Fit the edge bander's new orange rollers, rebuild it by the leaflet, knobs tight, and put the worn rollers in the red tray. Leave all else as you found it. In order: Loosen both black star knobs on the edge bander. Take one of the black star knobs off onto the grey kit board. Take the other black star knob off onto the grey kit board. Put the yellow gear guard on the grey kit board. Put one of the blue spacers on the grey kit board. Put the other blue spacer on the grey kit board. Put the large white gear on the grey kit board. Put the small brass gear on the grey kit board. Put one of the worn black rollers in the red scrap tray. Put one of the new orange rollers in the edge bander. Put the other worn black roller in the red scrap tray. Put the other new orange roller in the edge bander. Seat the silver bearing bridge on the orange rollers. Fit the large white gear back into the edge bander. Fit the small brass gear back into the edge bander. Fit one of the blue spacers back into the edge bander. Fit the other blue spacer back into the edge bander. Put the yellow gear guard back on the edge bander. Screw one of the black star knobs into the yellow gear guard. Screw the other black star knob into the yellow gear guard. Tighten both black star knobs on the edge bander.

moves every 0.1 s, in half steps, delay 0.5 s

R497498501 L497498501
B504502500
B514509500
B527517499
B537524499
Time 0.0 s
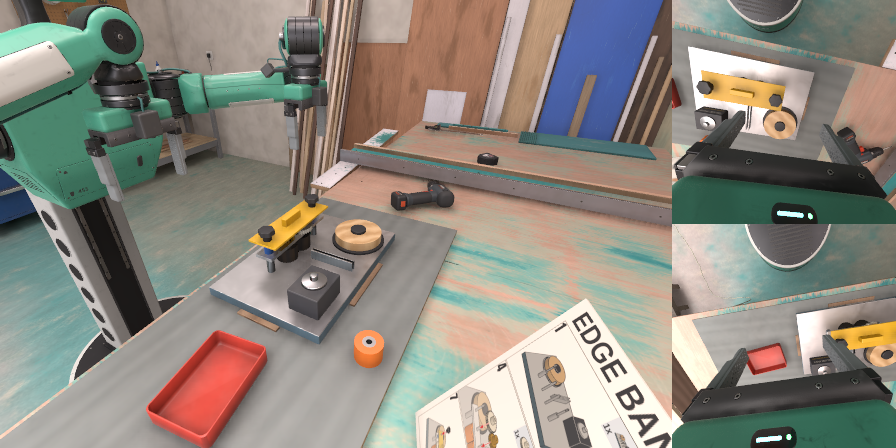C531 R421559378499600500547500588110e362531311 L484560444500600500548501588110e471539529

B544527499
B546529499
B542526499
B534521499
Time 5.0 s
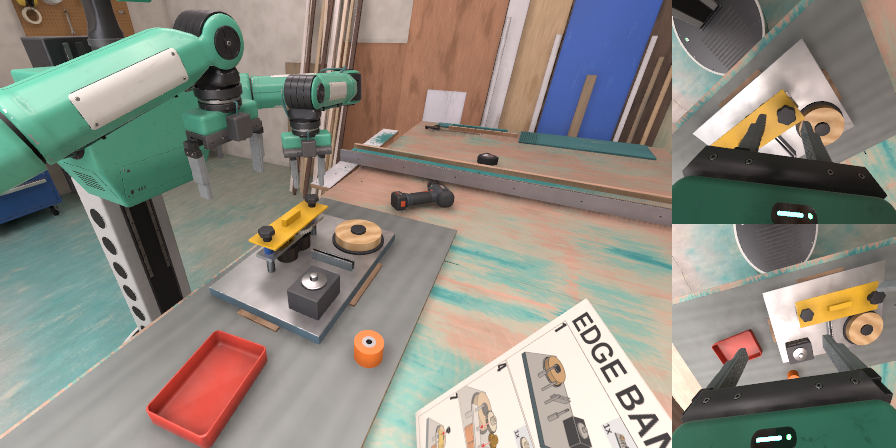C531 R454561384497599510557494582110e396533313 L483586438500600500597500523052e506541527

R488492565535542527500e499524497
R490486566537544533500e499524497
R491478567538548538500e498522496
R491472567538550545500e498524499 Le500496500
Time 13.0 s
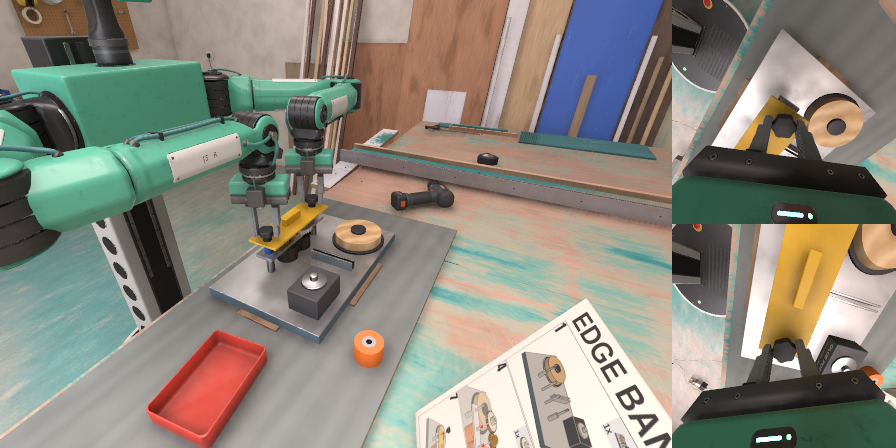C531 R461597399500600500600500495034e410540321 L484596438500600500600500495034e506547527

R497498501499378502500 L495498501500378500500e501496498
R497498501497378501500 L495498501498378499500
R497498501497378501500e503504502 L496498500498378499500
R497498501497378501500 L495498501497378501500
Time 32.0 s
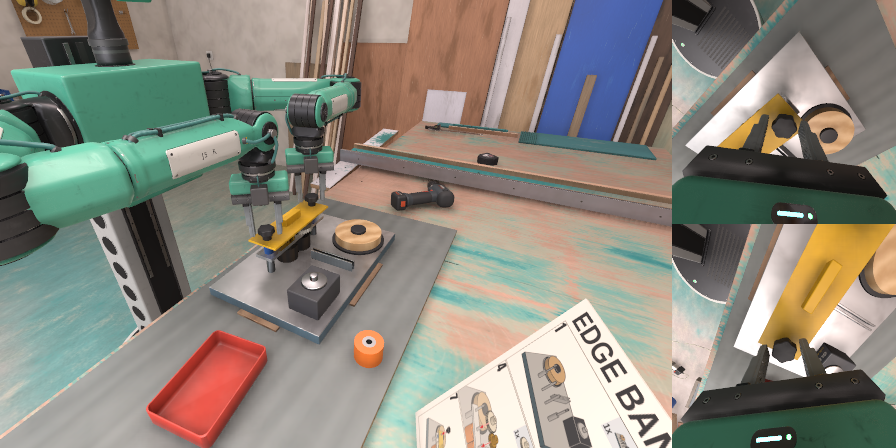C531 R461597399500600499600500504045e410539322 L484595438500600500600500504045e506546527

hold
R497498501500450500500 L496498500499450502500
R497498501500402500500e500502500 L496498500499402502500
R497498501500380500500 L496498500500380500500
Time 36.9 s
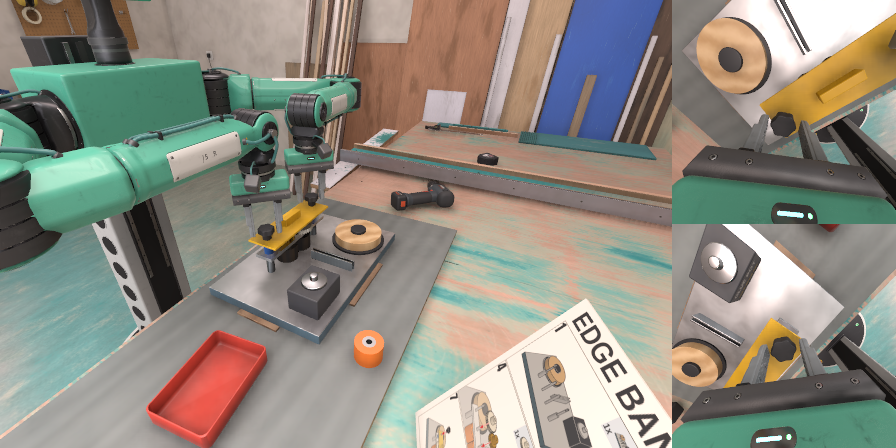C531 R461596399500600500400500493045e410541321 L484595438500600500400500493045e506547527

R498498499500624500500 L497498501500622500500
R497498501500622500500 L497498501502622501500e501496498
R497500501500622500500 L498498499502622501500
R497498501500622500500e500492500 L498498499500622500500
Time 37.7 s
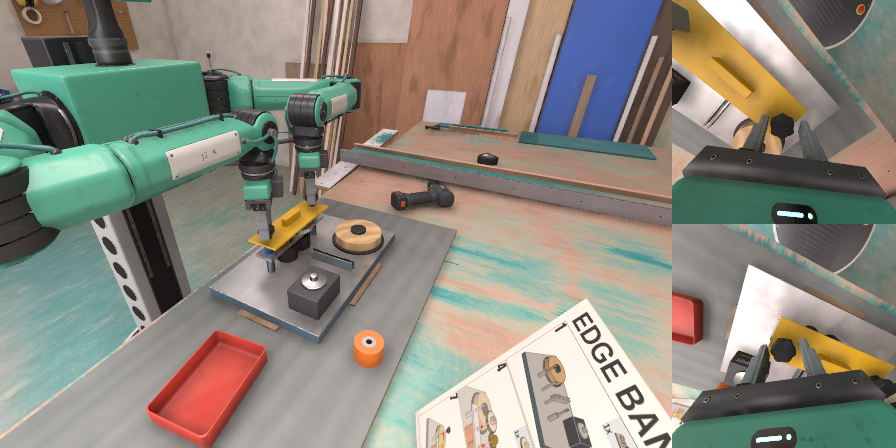C531 R461596399500600500513500599045e410540321 L484595438500600500512500599045e506546527

R499498502500508500465 L499498502500508500465
hold
hold
hold
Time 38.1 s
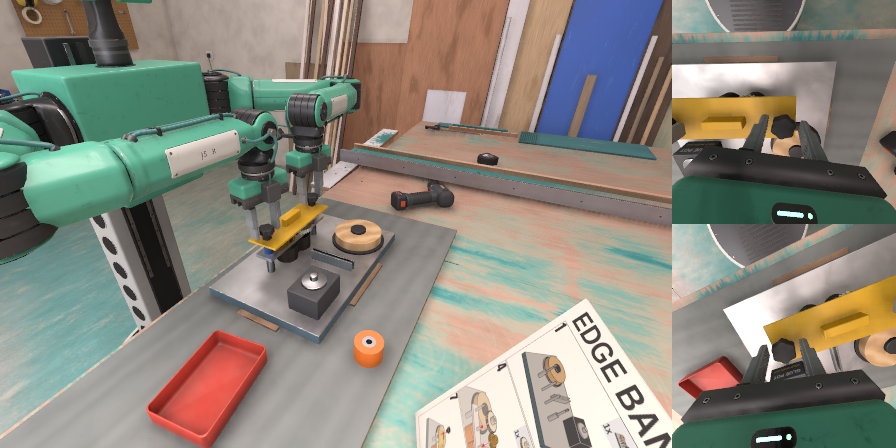C531 R461596399500600500571500571035e409539321 L484595438500600500571500571036e506547527

R498498499500450500500 L497498501500450500500e500494496
R498498499500402500500e500502500 L497498501500402500500
R498498499500380500500 L499498502500380500500
R499498502500378500500 L499498502501378498500
R499498502500378500500e500502500 L499498502501376498500
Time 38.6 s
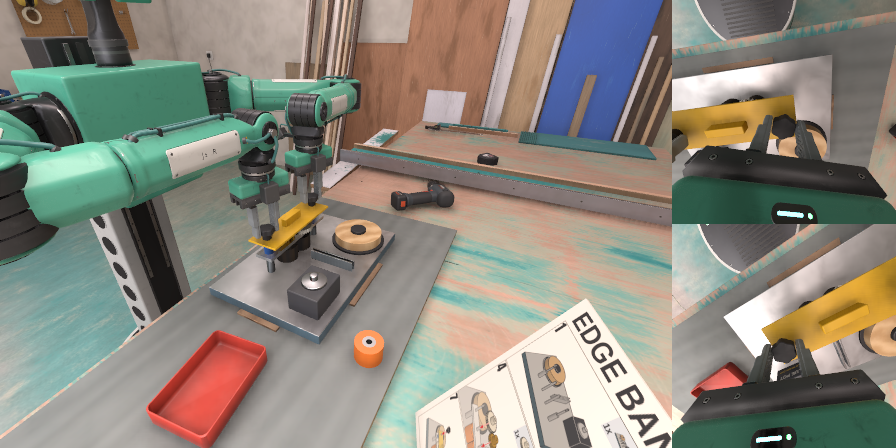C531 R461596399500600500573500568034e410539322 L484595438500600500573500568034e506547527

R499498502500378500500 L501498503500376500500
R499498502500376500500 L500498504500376500500
R498498503500376500500 L500498504501378498500e501496503
R498498503500378500500 L499498506501378498500
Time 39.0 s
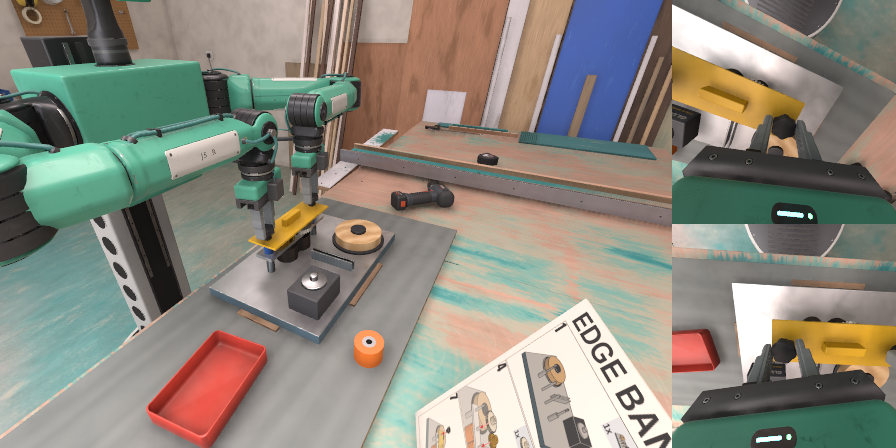C531 R460596399500600500505500600034e410540321 L484595438500600500505500600034e506546527

R498498503500378500500 L499498506501378498500
R498498503500376500500 L498498508501376498500
R497498505499376502500 L498498508501376498500e501498503
R497498505499378502500 L496498507501378498500e501496498
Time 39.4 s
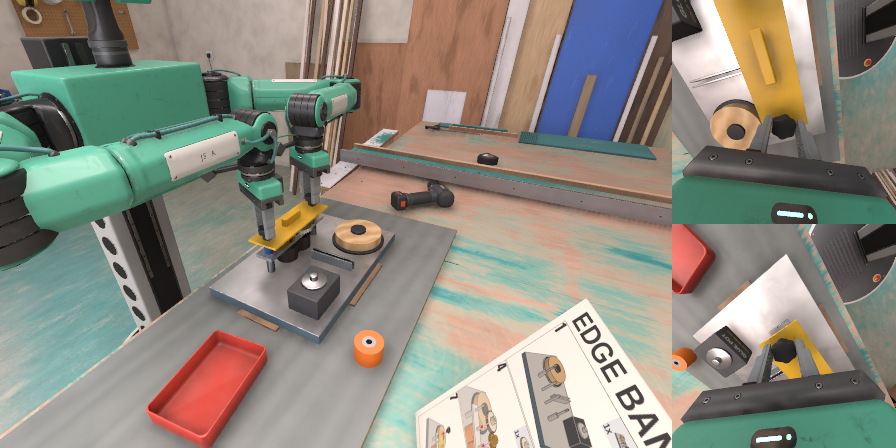C531 R461596399500600500425500567034e409540321 L484595437500600500425500567034e506546527

R497498505500378500500e502500501 L496498507502378501500e502498501
R495498504500376500500 L493498508502378501500e500500496
R495498504499376502500 L493498508502378501500e500498496
R495498504499378502500 L493498508502378501500
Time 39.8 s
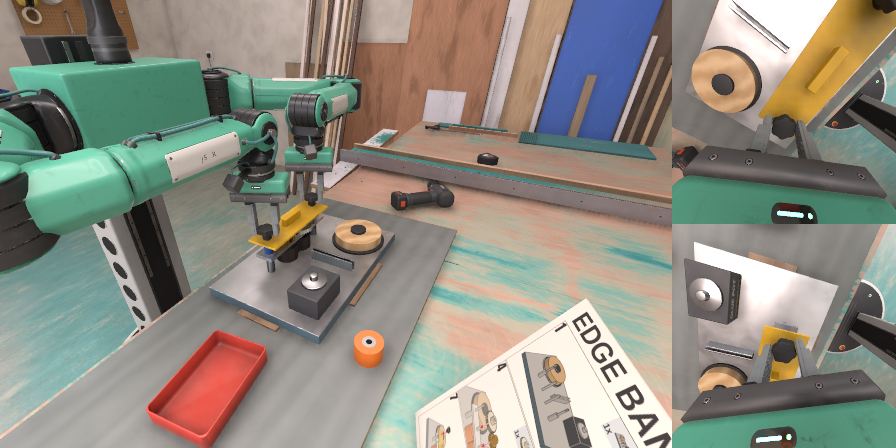C531 R461596399500600500401500484034e409541321 L484595437500600499401500484034e506546527

R495498504499378502500e503506502 L492498507502378501500
R494498503499378502500 L493498505502378501500
R494498503499382502500e502498501 L491498504499382502500
R495498501499410502500 L492498502499410502500
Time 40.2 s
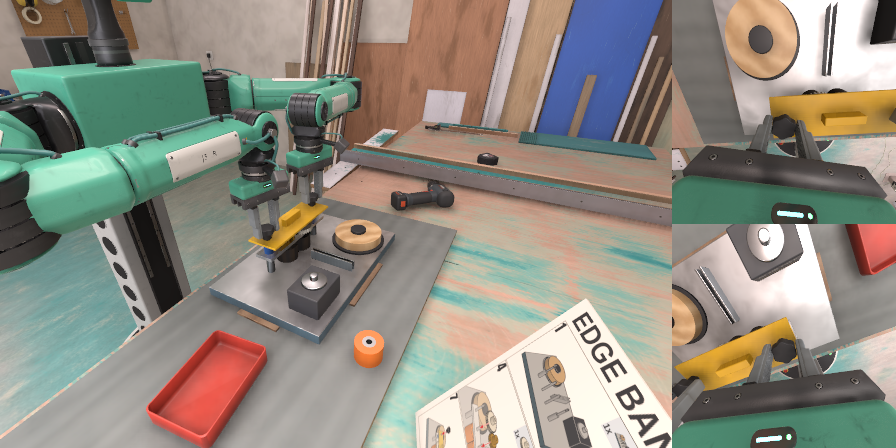C531 R461596399500600500450500413034e409541321 L485595437501600499450500413034e506545527

R495498501500444500500 L492498502501446503500
R495496501500474500500 L492496502502474501500
R495492501 L493492500502492501500
hold
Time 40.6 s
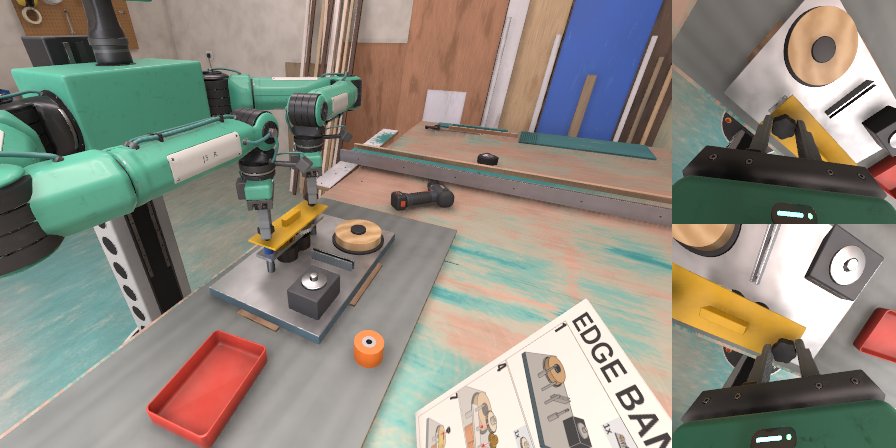C531 R461596399500600500534500406034e410542321 L485595438501600500535499406034e506545528

hold
hold
R496494500 L495494501
R496488500 L495488501
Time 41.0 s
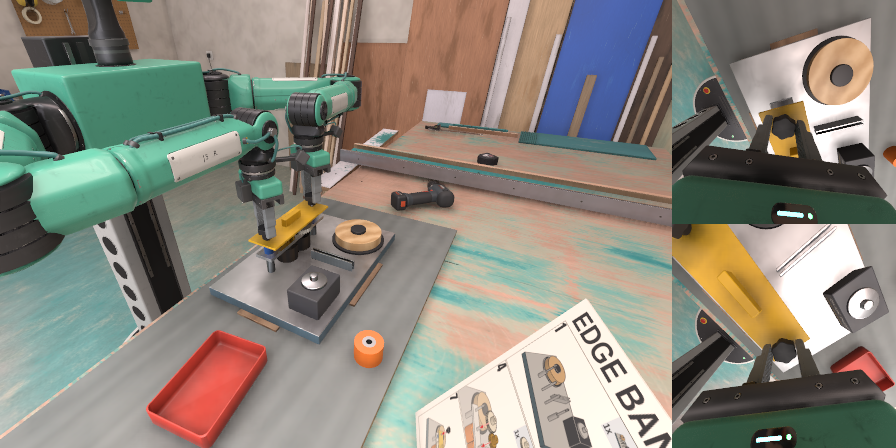C531 R461596399500600500557500418034e410541321 L485595438501600500558499418034e506545527

R496482500 L493482500
R496478500 L496476502
R496476491500504500500 L512474516
R499480478500514500500 L533474531
R498484464500544500500 L553486549
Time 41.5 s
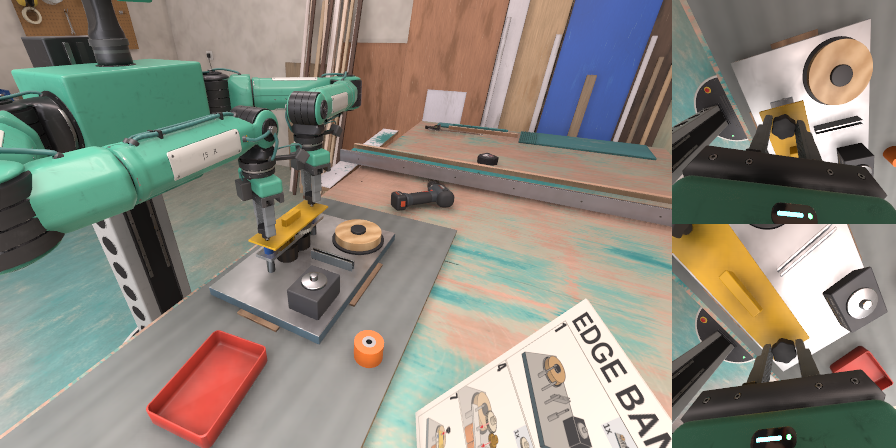C531 R461594399500600500557500418034e410541321 L485593438500600500558500418034e506545527

R497488454500576500500e467492476 L563502559
R495492449500592500500e462492473 L557534556
R496496447500596500500e465494477 L546562545
R497504445500596500500e463502476 L528582528
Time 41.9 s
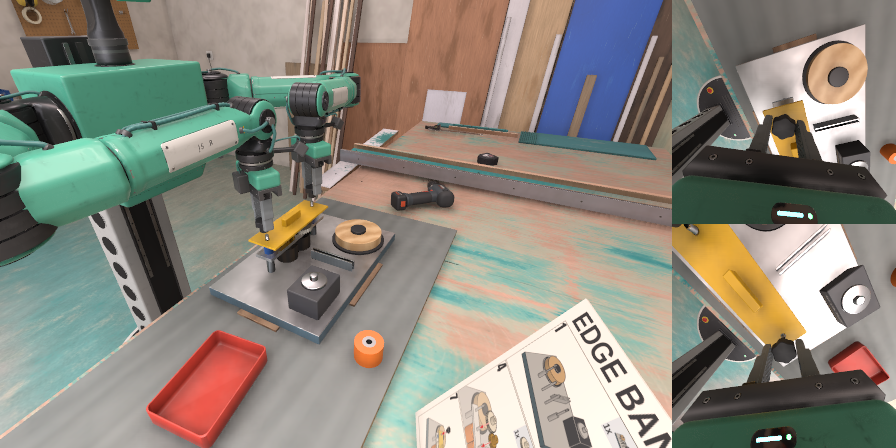C531 R461590397500600500553500415034e408539320 L487589441500600500557500418034e505543531

R496512447498596499500e467502481 L514584515
R497524454498594499500 L503572506
R497532461498594499500 L501556503e498520499
R497540468501596498500 L499544502
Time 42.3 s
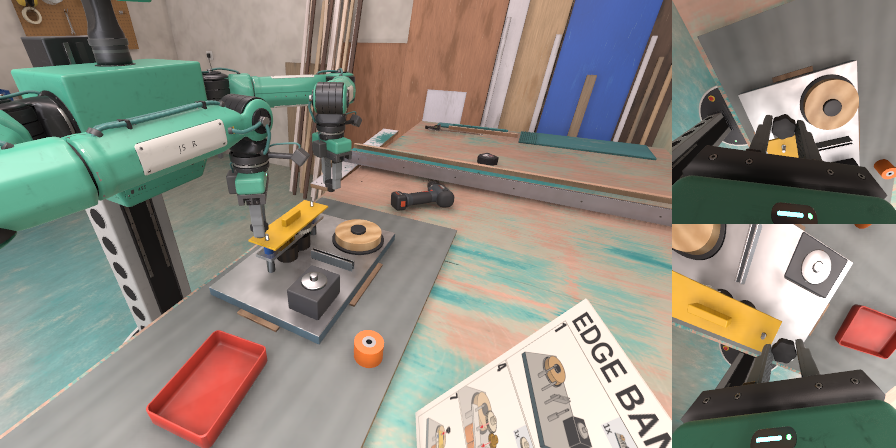C531 R460589387499600500495500400034e401537315 L499595452500600500557500418034e501546544

R498548476501596498500 L498534499
R497552485500596500500 L496524500
R498550487500596500500 L498512499
R498548492498596499500e497526498 L497506501
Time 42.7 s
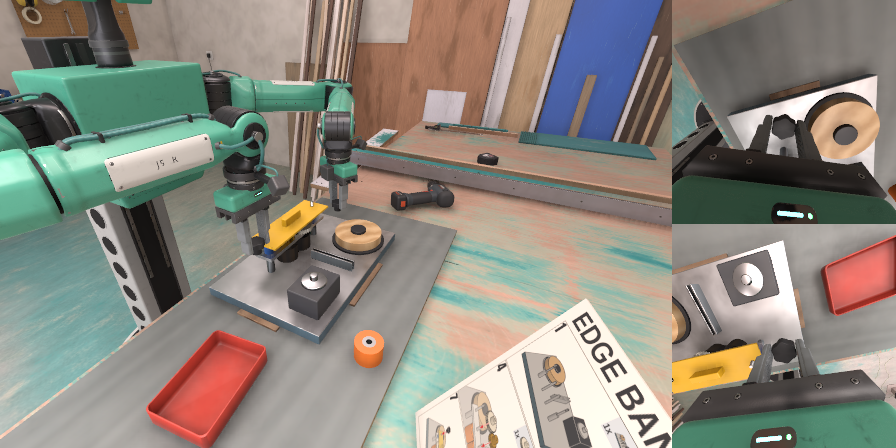C531 R460594377500600500433499426034e394539311 L502611455500600501557500418034e500552547

R498546496498590499500e500522500 L497502501500500500517
R498538499500562500500e502516501 L497500501
R497530501501528498500e500514500
R498528499500508500500e502518501 Le501498498
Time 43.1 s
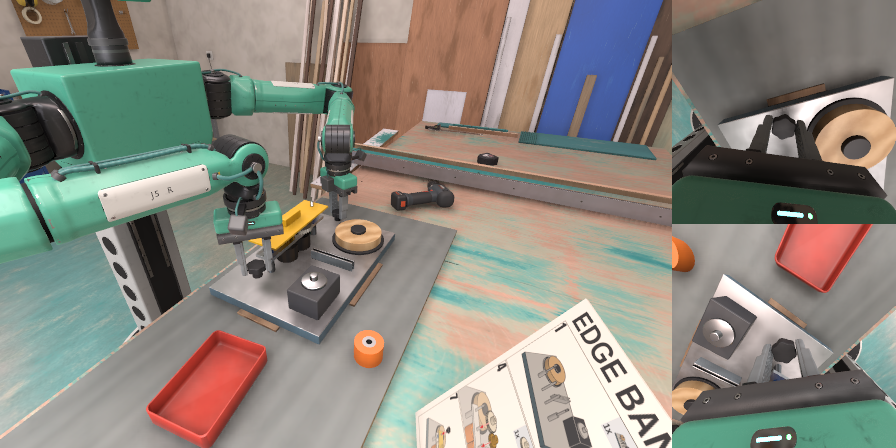C531 R460604373500600500401500487034e392545310 L502617454500600500557500418034e500554547

R497530501500502500500e502522504
R499522502e502512501
R497516501
R498506499
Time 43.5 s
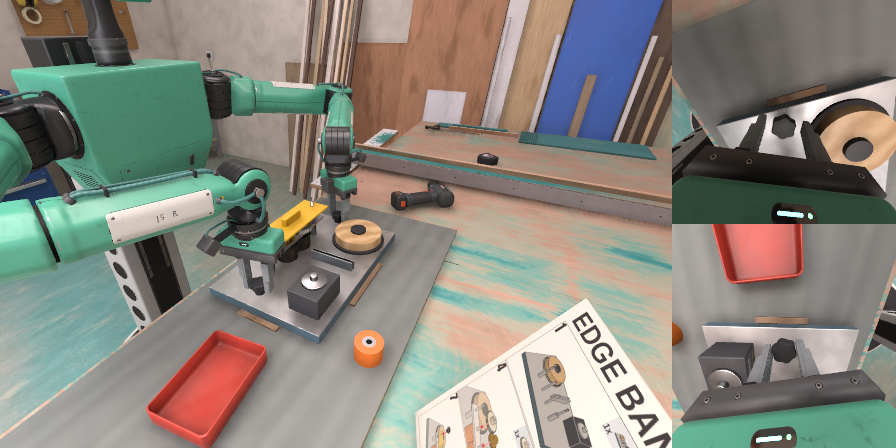C531 R460613372500600500405500532034e391548310 L502617455500600500557500418051e500555547

R498500499500500500517 L500496500
hold
hold
hold
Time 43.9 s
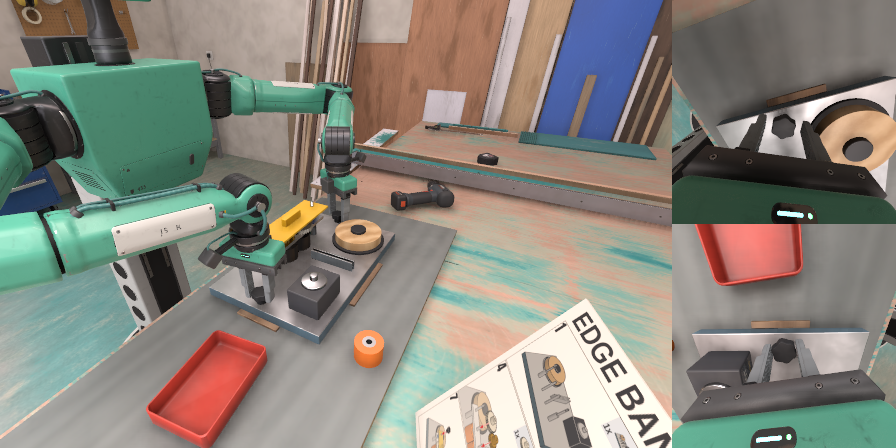C531 R460618373500600500406500533034e392551310 L501618455500600500557500418051e500555547

hold
hold
R497494501
R497486501
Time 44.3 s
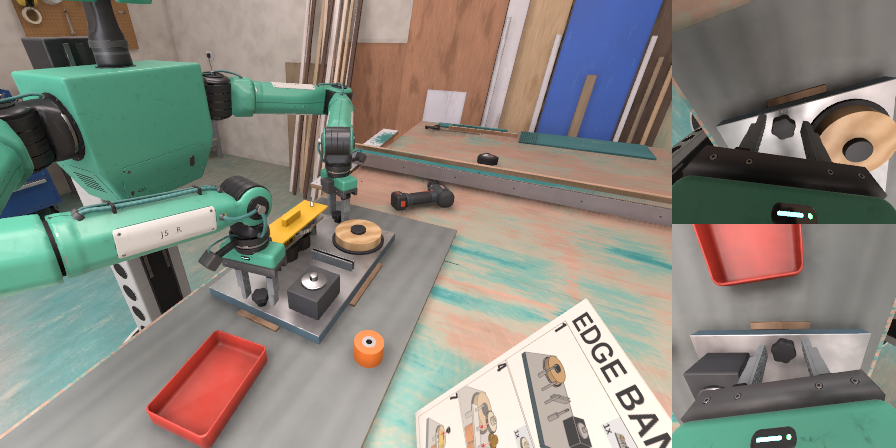C531 R460618372500600500406500533051e392551310 L502617455500600500557500418051e500555547

R498478499
R500470500500500500479
R498456503500504500500
R499442509501506498500
R501428514500508500500
R505418528500508500500
R510420547500508500500e537460519
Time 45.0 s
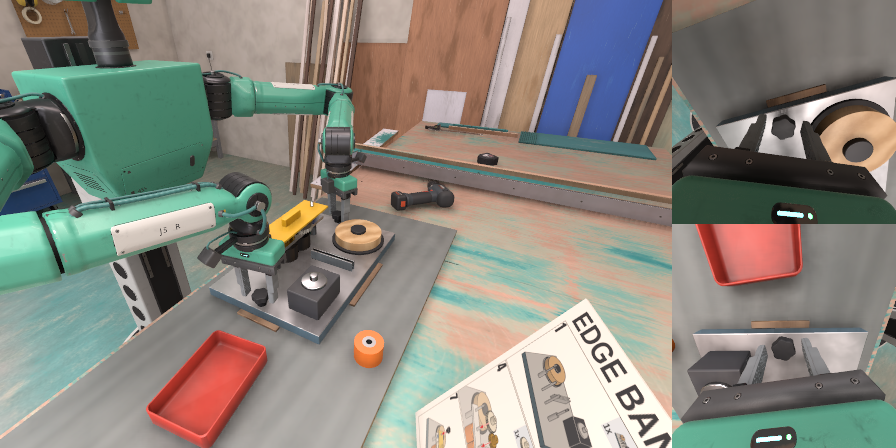C531 R460615372500600500406500533051e391550310 L502617455500600500557500418051e500555547

R514430564500508500500e550460529
R518450577500508500500e561472538
R519472587500506500500e568486546
R522484594500506500500e573490554
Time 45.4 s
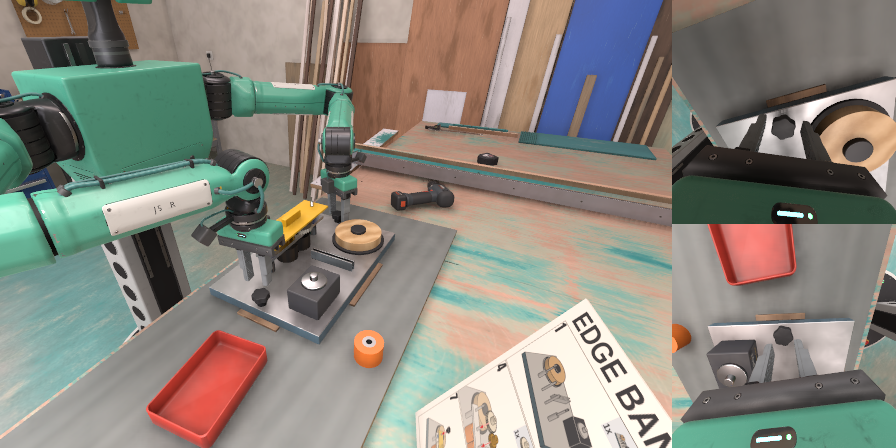C531 R461603374500600500407500537030e393544311 L502617454500600500557500418051e500555547

R521498595500508500500e571494557
R522504594500508500500
R520510590500508500500
R515522574
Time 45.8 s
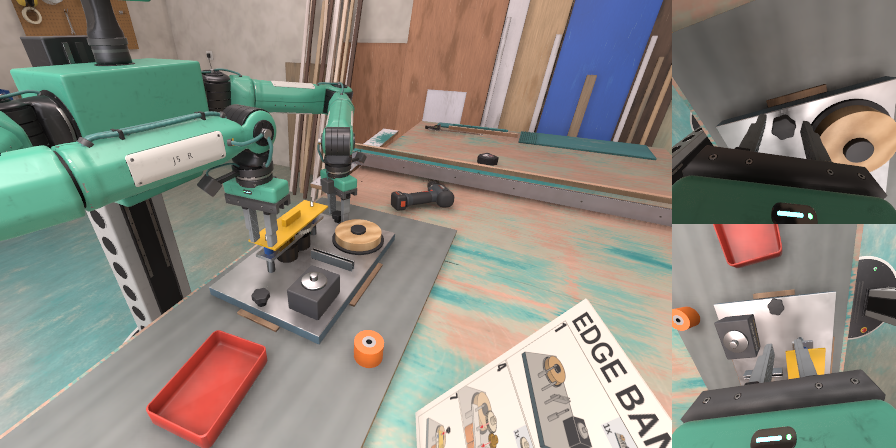C531 R464590388500600500409500542030e405537318 L502617455500600500557500418051e500554547

R511530553501502498500
R504532525
R500528507
R497520498
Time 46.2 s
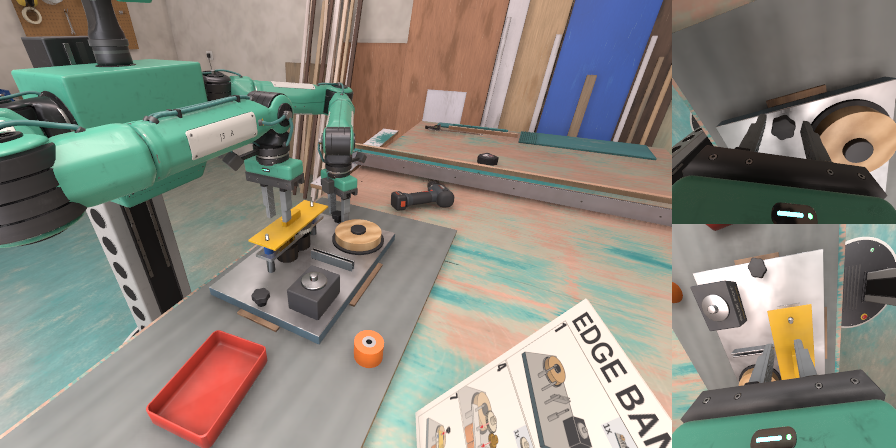C531 R469590408500600499412500547030e420536332 L502617455500600500557500418051e500555547

R497514498
hold
R498502499
hold
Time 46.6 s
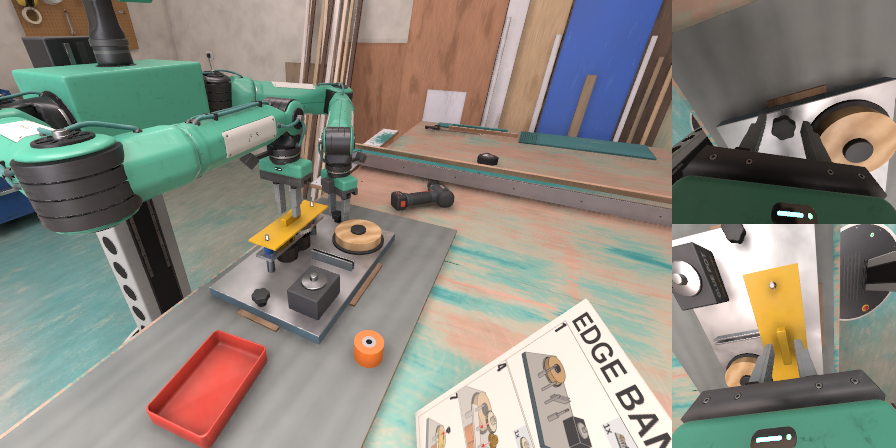C531 R471596417500600500413500549030e425540337 L502617455500600500557500418051e500555546

R497498501500502500470
R497498501
hold
hold
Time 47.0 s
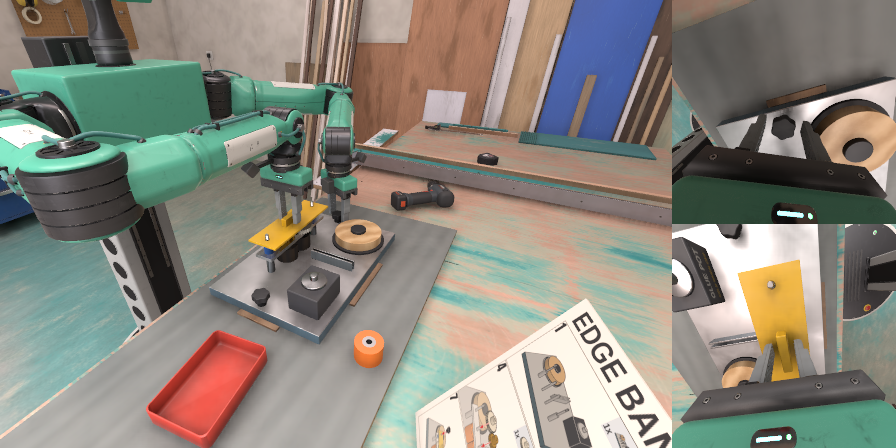C531 R471599417500600500413500549030e425541336 L502617455500600500557500418051e500555547

hold
hold
hold
hold
